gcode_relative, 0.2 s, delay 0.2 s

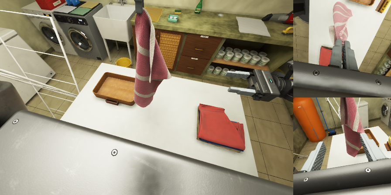R 457 -224 478, -1 100 -9, 100 1 0, 70. L 494 138 662, 0 1 -100, 100 0 0, 4. Base. Head 15 58. Camera 117 15 789, 51 14 -85, 26 -97 0

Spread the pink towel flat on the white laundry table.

T1 G91 G1 X-0.4 Y0.4 Z0.4
T2 G91 G1 X0.0 Y0.0 Z0.0 A0.0 B0.0 C0.0 S0.0
